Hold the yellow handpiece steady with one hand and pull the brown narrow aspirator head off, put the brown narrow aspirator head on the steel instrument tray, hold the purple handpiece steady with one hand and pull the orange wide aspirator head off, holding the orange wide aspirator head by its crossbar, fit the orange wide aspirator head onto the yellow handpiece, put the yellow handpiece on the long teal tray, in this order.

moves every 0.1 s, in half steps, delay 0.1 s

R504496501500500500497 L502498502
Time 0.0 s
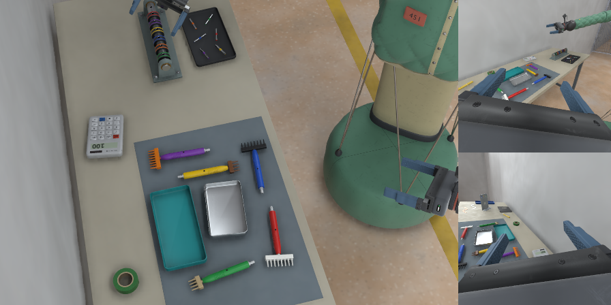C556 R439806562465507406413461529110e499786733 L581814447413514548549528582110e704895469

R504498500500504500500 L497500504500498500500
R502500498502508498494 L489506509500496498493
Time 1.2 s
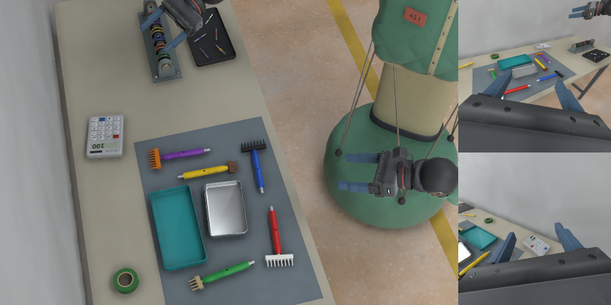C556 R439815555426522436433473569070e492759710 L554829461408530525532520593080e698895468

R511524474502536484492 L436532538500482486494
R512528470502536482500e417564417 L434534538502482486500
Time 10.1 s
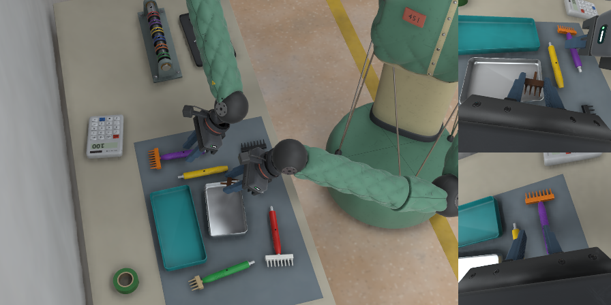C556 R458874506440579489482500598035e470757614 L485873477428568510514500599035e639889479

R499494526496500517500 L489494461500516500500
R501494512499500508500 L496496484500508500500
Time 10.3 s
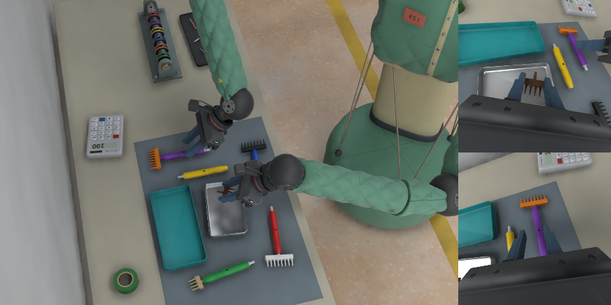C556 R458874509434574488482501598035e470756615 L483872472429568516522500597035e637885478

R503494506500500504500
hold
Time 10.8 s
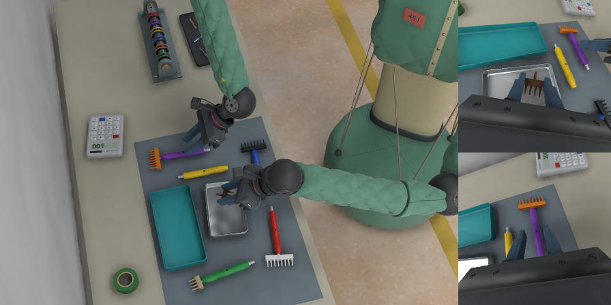C556 R458873510432572487482500598035e471755615 L483872470429568518525500597035e637884478

R502510502 L502510502
R500518502 L502520502
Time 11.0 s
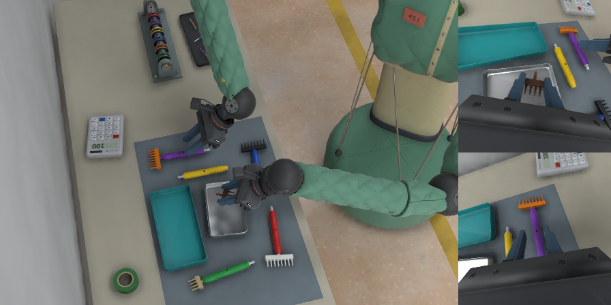C556 R458874510432572487482500598035e470756615 L483873470429568518525500597035e637884478

R500526502 L502526500
R500528502e491528475 L502528500
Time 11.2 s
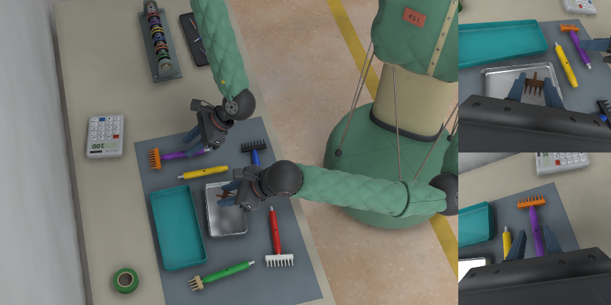C556 R457876510432572487482500598035e470756614 L483875470429568518525500597035e637885478

R502524502e491528475 L502524500
R502514502 L504516501
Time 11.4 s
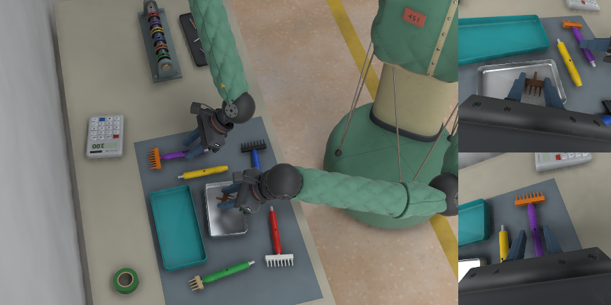C556 R457879511432572488482500598035e469758612 L482878470429568518525500597035e638887479

R502508502 L504508501
hold
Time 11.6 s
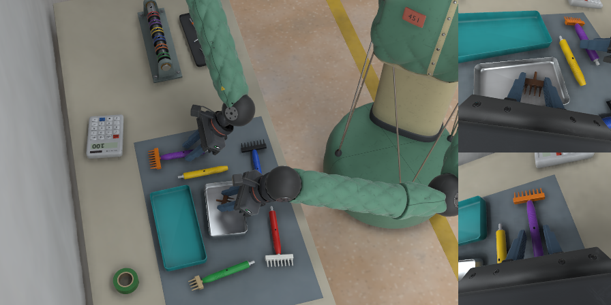C556 R457882511432572487482500598035e469760611 L482881470429568518525500597035e638888479

hold
hold
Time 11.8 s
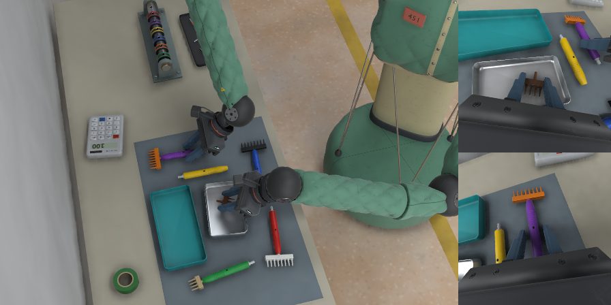C556 R457882511432572487482500598035e469760611 L483881470429568518525500597035e638888479

R502496500500500500465 L502496502500500500519
hold
hold
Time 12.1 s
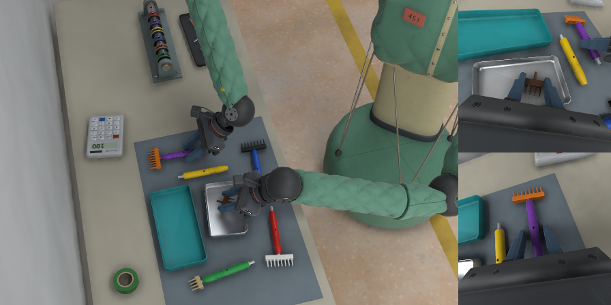C556 R457882511432572487482500598035e469760611 L483881470429568518525500597035e638888479

hold
hold
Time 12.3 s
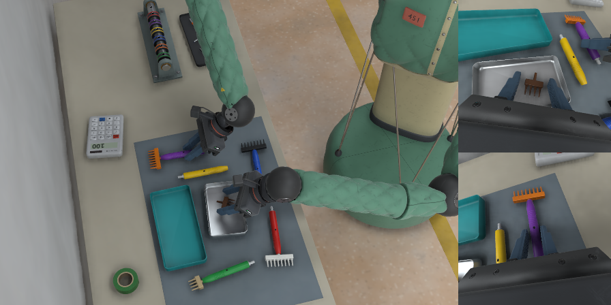C556 R457882510432572487482500598017e469760611 L483881470429568518525500597054e638888479

hold
R502492502 L502492500
R502484502 L502484500
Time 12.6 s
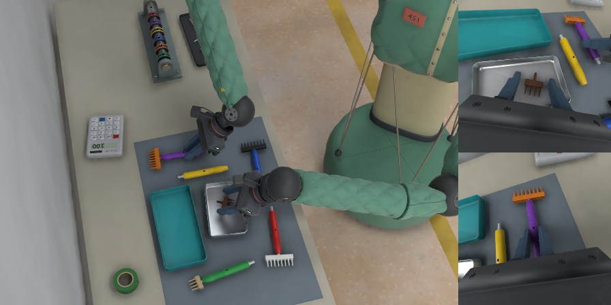C556 R457882510432572487482500598017e469760611 L483881470429568518525500597054e638888479

R504470501 L504470501
R508458501500496502500 L504458503498504500500
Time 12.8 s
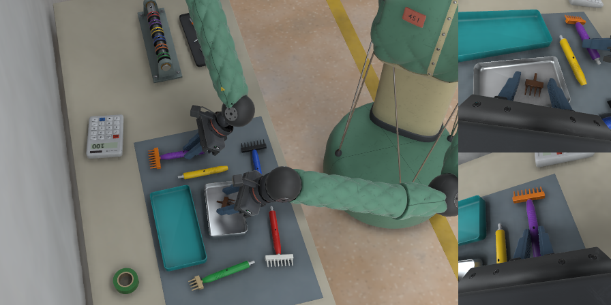C556 R457881510432572487482500598017e469760612 L482880470429568518525500597054e638887479

R514458496500490502500 L509456505498510496503
R523466493500480500500 L513462506497518492500
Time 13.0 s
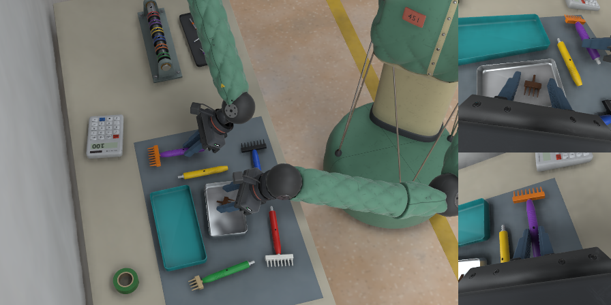C556 R457878510432572487481500598017e470758613 L483877470430569518525500597054e638885478

R531480490500472500500 L517476508497526490506e475468495
R539490487500466500500 L519484510495532489500
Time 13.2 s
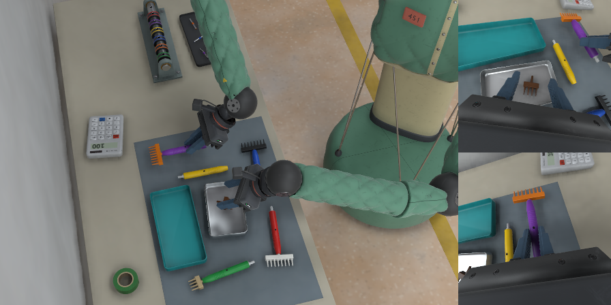C556 R459874510433572483475500597017e470756616 L484873471432571522531500595057e637882476

R542496485500464500500 L520490512494534487504
R544496484500462500500e492514513 L521490509492536487500
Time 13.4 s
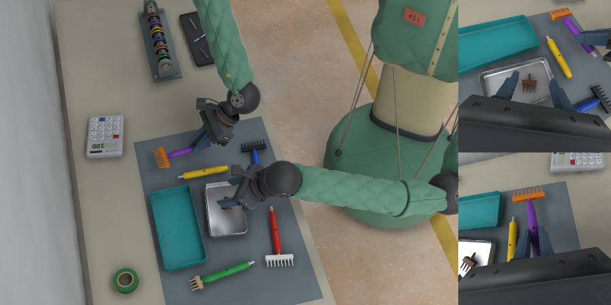C556 R463873508435572475463500593017e470755618 L486872472438574528542501591060e635879476

R545496486500460500500 L523490509492536487503
R545496486498460500500 L525490509490536487500
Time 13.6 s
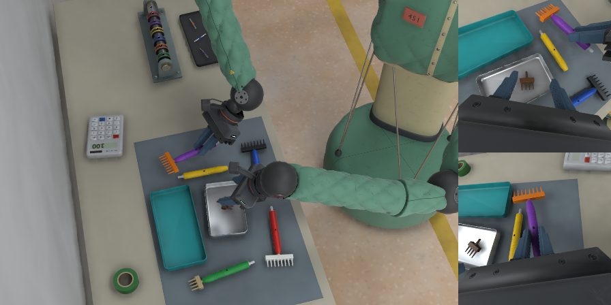C556 R467874506439572467451500587017e470756620 L487871473446577533553501585064e633875474

R545494486498462500500 L523490509490534487504
R547496486500460500500 L523490507488536487500
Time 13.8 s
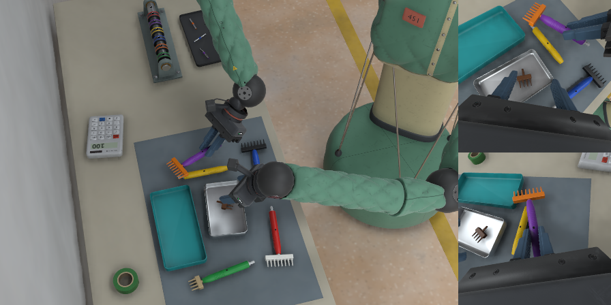C556 R472873505445572458439500580017e469756623 L490870474454580537563501578067e632871473

R545496486500460500500 L523490505489536489504
R545496486500462500500 L523490507489536491500
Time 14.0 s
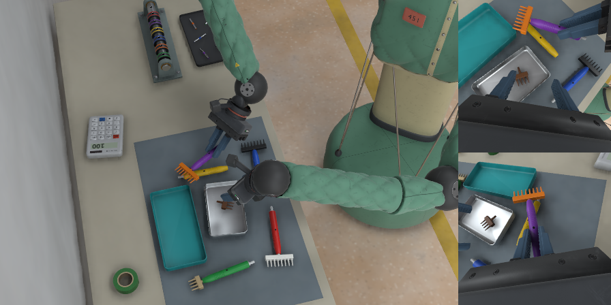C556 R476873503451572451429500570017e469757625 L492870474462584539573500569071e630867473

R547496488500462500500e493512505 L523490507489534491503
R549496488500460500500 L523488507487536492500
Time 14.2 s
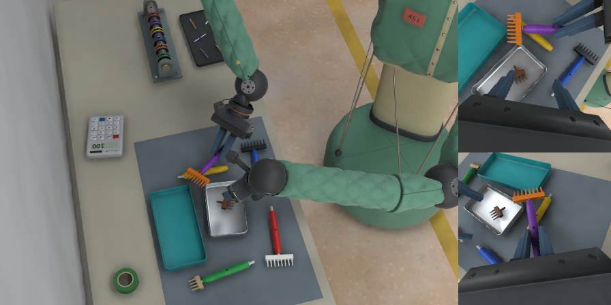C556 R481873502458572444420500560017e469756627 L494869475470587540581501559075e628863472

R547498490500460498500 L523490505485536492504
R545496490500462500500 L521490506485534494500
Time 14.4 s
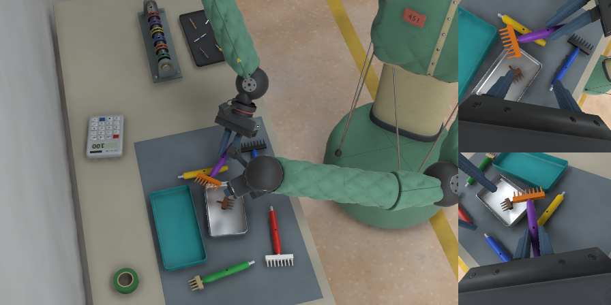C556 R486873500467572439412499547017e468757629 L496868475478589539588501548078e627859471

R545496490500462500500 L521490504487534494503e485452496
R547496488500462500500 L523488503485536496500e491440489
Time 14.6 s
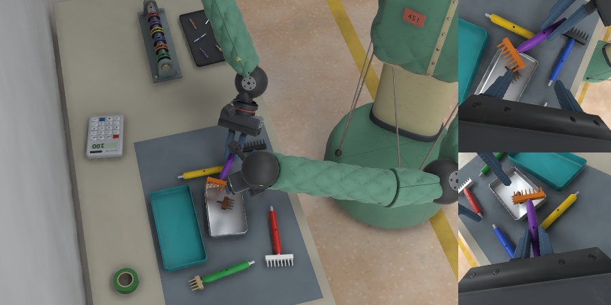C556 R490874499476572435406500535017e468756629 L498868476485592537593501536082e626856471

R547496490500462500500 L522488501485534496503e494432487
R545496492500464500500 L521488504486532498500e495436489
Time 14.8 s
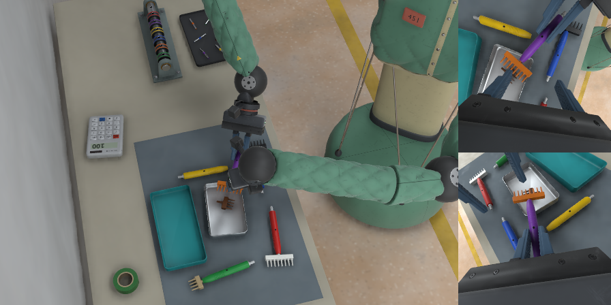C556 R495873498485572433402500521017e469755629 L500867476491594534597500524085e626850469

R536496496500470498500 L516490502488526499500e493450493
R526496495500478498500 L512492501492520499500
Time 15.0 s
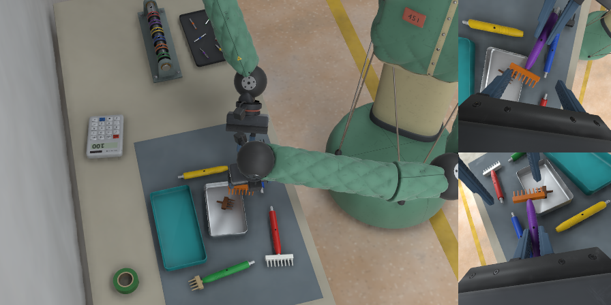C556 R499874497494572431400499509017e470753628 L502866476496595529599500512088e627843467

R518496498500488500500 L508496501496512499500
hold
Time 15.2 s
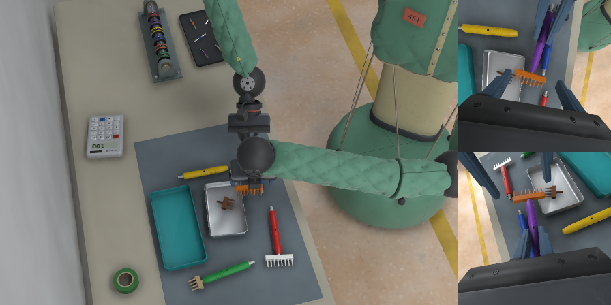C556 R502873496500572431400500500017e471751627 L503866476499596526600500505088e628839466

R504496501498498500500
hold
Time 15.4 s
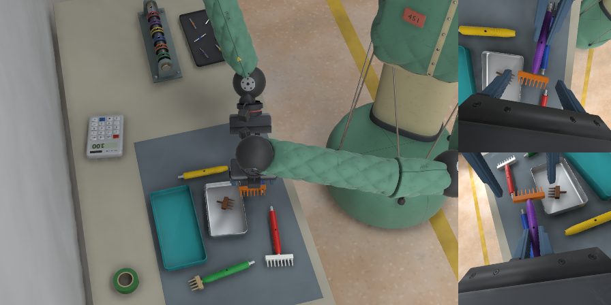C556 R503873496501572431400500498017e472751626 L503866476500597526600500502088e627839466

R502496502500500500500
L502500502
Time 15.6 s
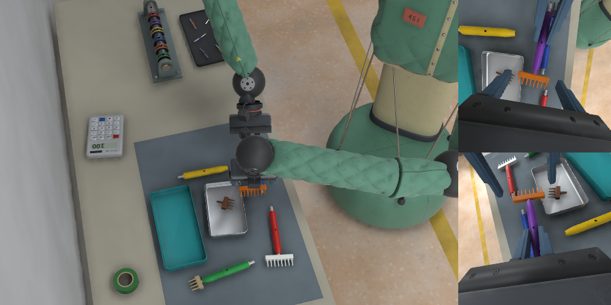C556 R503873496502572430400500498017e471752627 L503866476500597526600500502088e627839466

L504504500
L504514500
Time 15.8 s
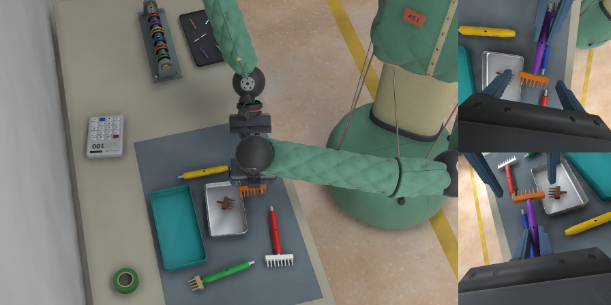C556 R503873496502572431400500498017e472751626 L503866477500597526600500503088e627839466

L502522500
L502526502500502502500
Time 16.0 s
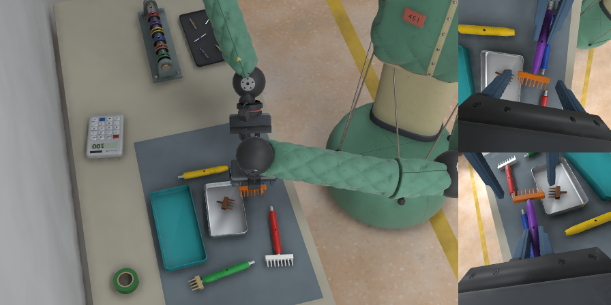C556 R503873496502572431400500498017e472751626 L503868476500597526600500503088e628840466

L502524502
L502520502
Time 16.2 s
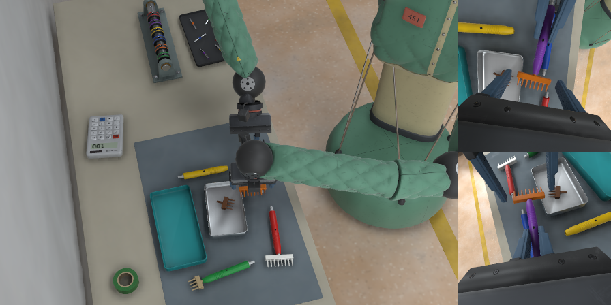C556 R503873496502572431400500498017e472751626 L503871476499597526600500502088e628841466

L502514502
hold
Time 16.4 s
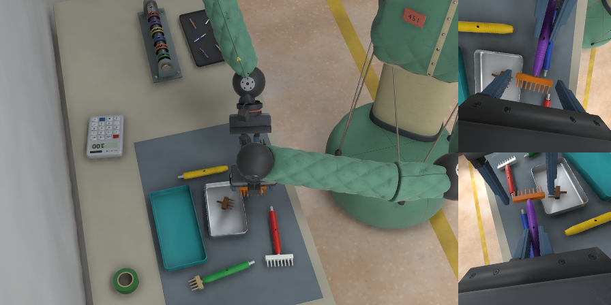C556 R503873496502572431400500498017e472751626 L503873476499597526600500502088e628843466

hold
L502496502500500500460
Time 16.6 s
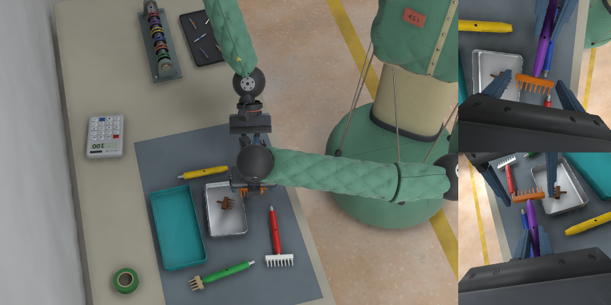C556 R503873496502572431400500498017e472751626 L503874476499597526600500502088e628843466

L502498502500500500460
L502498502500500500460
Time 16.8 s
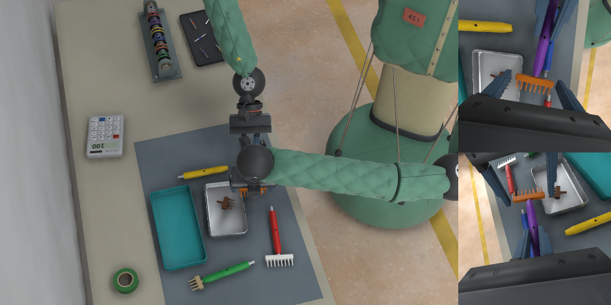C556 R503873496502572431400500498017e472751626 L503874476499597526600500502088e628843466

L504496500500500500460
L504496500498500500490
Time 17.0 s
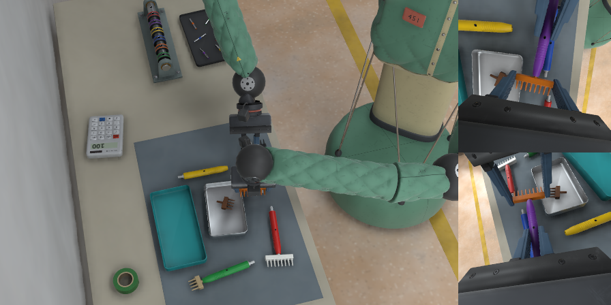C556 R503873496502572431400500498017e472751626 L503875476499597526600500502071e628843466

L502496502498500500490
L502496502500500500490
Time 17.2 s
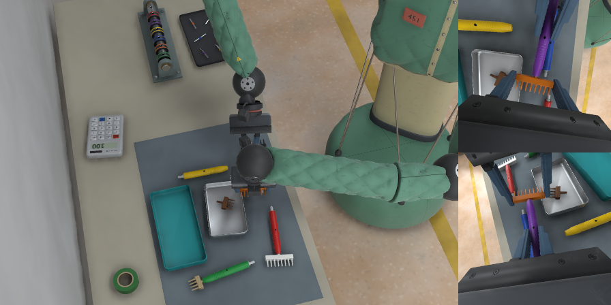C556 R503873496502572431400500498017e472751626 L503874476499597525600500502071e628843466

hold
hold
hold
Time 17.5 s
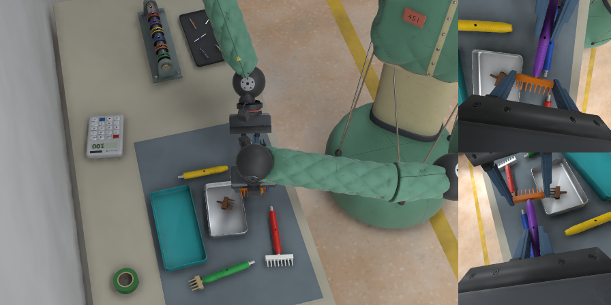C556 R503873496502572431400500498017e472751626 L503874476499597526600500502071e628843466

hold
L504496498
L503496496
R502498502 L503496490
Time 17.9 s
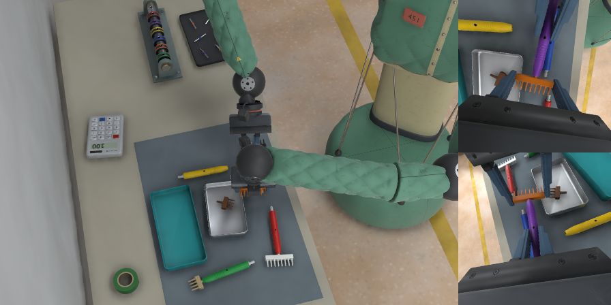C556 R503873496502572431400500498017e472751626 L503874476499597526600500502071e628843466

L504496481
L505496473
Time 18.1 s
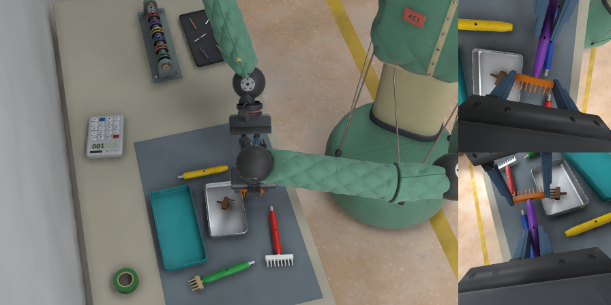C556 R502873496501572430400500498017e471752626 L503874476499596527600500501071e628843466

L504496469
L505496475
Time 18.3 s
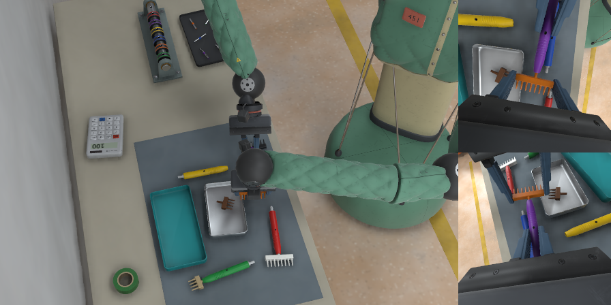C556 R502874496502572430400500498017e471752626 L503875473499596526600500502071e628843466

L504496487
L503496494
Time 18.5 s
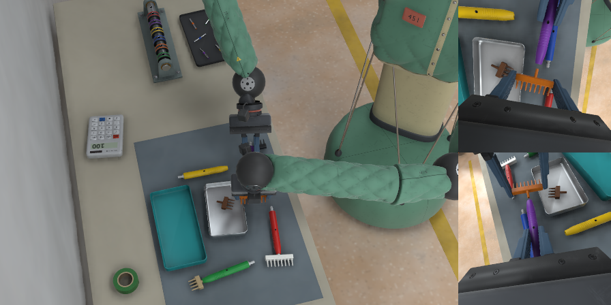C556 R503873496502572431400500498017e471751626 L503874470499597526600500502071e628842466

hold
hold
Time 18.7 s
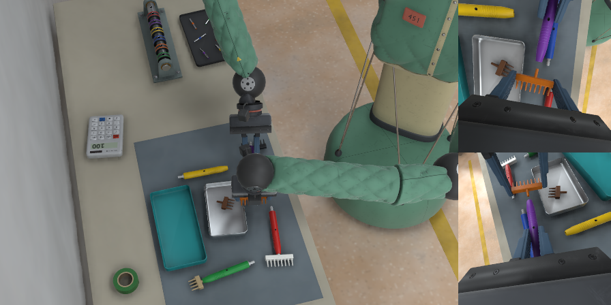C556 R503873496502572431400500498017e472751626 L503874470499597526600500502071e629842466

hold
L503492494
R500496502500502500500 L504488485500498500500
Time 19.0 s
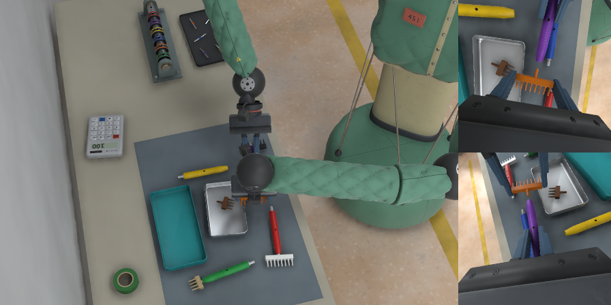C556 R503874496502572431400500498017e472751626 L503874470499597526600500502071e628842466

R490496503500510500500 L501486478500492500500
R481496506500518500500 L499486478500488500500
